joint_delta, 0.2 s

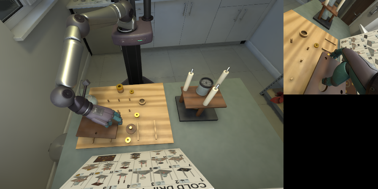R joints 34 80 57 40 -19 74 -89, 698 -79 101, 0 1 -100, 19 98 1, 72, tips 15 4 125, 24 90 126, 7 92 125, -10 42 56, -22 42 51. Torso joints 762. Base. Camera 955 91 662, -58 -2 -82, 4 100 -5

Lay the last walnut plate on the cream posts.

R501438512519513528541485t502535495i499482500m500481497r500500500l500500500
